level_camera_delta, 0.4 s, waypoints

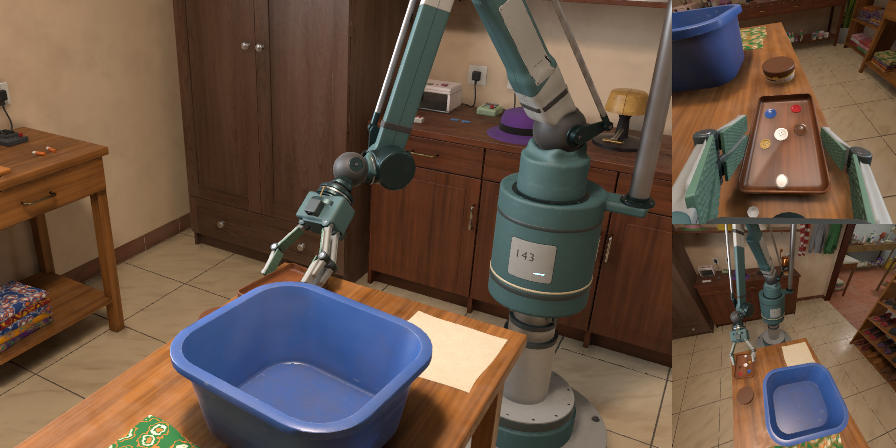R -93 726 1323, -45 60 -67, -77 11 62, 119. Camera 760, 1 41 91, 100 -1 0

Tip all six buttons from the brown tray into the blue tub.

R500430490499501500490
